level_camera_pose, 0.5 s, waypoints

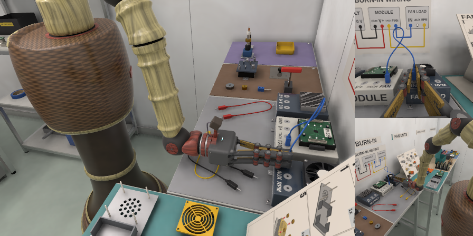R 213 460 446, 95 -1 -32, -32 -2 -95, 11. Base. Camera 541, -6 58 81, 99 10 0
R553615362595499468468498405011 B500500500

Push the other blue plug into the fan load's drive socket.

R553618362595500468468498405006
